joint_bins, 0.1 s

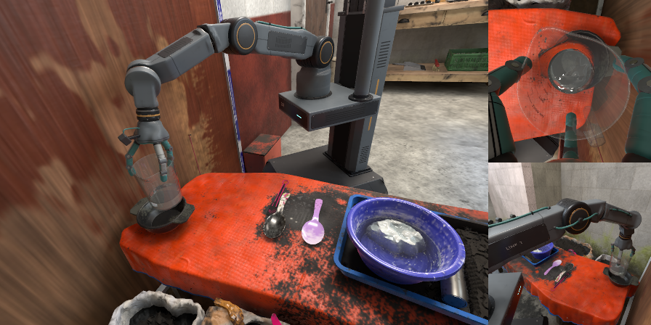R joints -22 68 39 -12 70 66, 742 308 671, 18 19 -97, 42 -90 -10, 112, tips 0 -60 147, 56 35 147, -56 35 147. Torso joints 296. Camera 593 921 1024, -16 -83 -54, -96 26 -12

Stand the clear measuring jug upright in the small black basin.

129 130 124 129 129 129 175 128 128 128 128 128 128 128 128 128 128
